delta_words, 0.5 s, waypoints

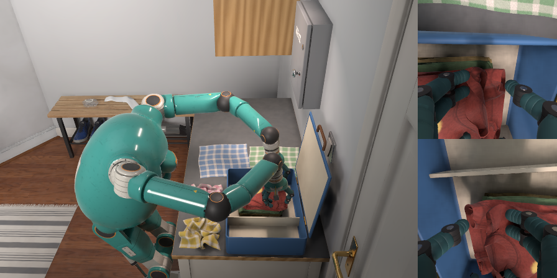R 233 1106 1056, 17 98 10, -98 17 7, 47, tips 0 -32 145, 12 31 146, -12 31 147. L 241 1105 1180, 15 99 -7, 99 -16 -7, 46, tips 0 32 146, 12 -31 147, -12 -31 147. Base. Camera 1187, -3 59 80, 100 4 0

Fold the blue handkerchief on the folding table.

R right 31 up 14 near 1 tipnear 1 tipright 13 close 2t500501501i500500500m500499501 L right 31 up 13 near 1 tipnear 1 tipright 13t500500500i500500500m500500500 B500500500
